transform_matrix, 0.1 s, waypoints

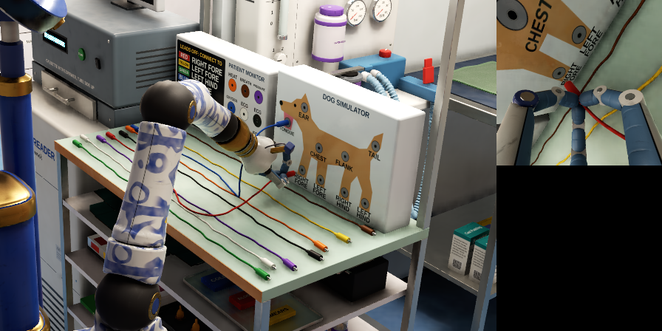R 621 260 50, 75 1 -66, -66 -2 -75, 4, tips 0 -9 132, 9 4 133, -9 4 133. Base. Camera -536 -1068 842, 57 72 -40, 80 -60 5
matrix: 0.021 -0.655 0.755 0.621 -1.000 -0.019 0.012 0.260 0.007 -0.755 -0.656 0.050; gripper: 0.004; thumb: 0.000 -0.009 0.132; index: 0.009 0.004 0.133; middle: -0.009 0.004 0.133
base: 0.000 0.000 0.000

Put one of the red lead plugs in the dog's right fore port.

matrix: 0.021 -0.654 0.756 0.624 -1.000 -0.017 0.012 0.260 0.005 -0.756 -0.654 0.049; gripper: 0.001; thumb: 0.000 -0.010 0.132; index: 0.006 0.004 0.132; middle: -0.007 0.004 0.132
base: 0.000 0.000 -0.001
